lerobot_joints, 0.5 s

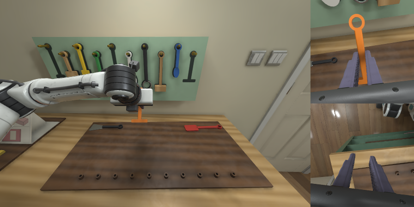R joints 105 74 -82 121 -75 107 49, 350 -330 181, 0 -1 -100, -1 100 -1, 34. L joints 102 44 -82 123 57 -100 88, 532 206 248, 72 20 -66, 27 -96 1, 15. Torso joints 312. Base. Head 16 29. Camera 158 25 488, 84 24 -48, 27 -96 0
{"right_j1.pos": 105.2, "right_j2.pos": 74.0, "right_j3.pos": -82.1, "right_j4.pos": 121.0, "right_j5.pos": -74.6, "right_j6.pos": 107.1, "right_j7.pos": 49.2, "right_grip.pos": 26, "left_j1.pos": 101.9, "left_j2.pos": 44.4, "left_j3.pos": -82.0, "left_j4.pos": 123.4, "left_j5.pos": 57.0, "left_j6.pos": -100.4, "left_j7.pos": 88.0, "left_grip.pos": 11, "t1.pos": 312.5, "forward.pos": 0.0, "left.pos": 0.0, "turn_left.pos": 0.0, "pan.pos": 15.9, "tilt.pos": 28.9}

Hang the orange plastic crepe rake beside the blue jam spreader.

{"right_j1.pos": 105.2, "right_j2.pos": 74.1, "right_j3.pos": -82.0, "right_j4.pos": 120.9, "right_j5.pos": -74.6, "right_j6.pos": 107.1, "right_j7.pos": 49.2, "right_grip.pos": 26, "left_j1.pos": 105.0, "left_j2.pos": 23.6, "left_j3.pos": -90.0, "left_j4.pos": 109.9, "left_j5.pos": 37.8, "left_j6.pos": -100.6, "left_j7.pos": 93.8, "left_grip.pos": 0, "t1.pos": 312.2, "forward.pos": 0.0, "left.pos": 0.0, "turn_left.pos": 0.0, "pan.pos": 15.9, "tilt.pos": 28.9}
